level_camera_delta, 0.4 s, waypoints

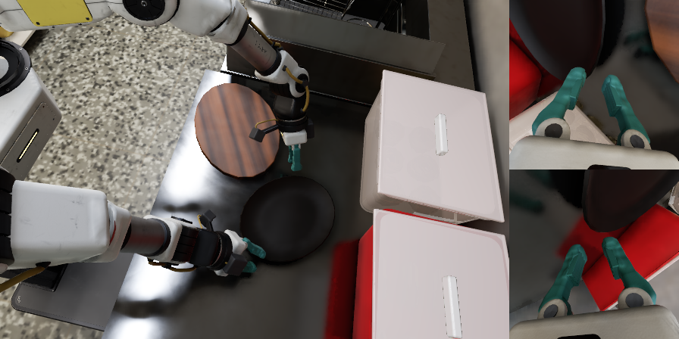R 60 656 119, 73 68 -2, 49 -50 71, 19. L 156 647 345, 21 84 -50, -6 52 85, 19. Camera 1514, 8 89 44, 100 -9 0

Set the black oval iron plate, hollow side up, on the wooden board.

R518534525500498500500 L504544467503500500500
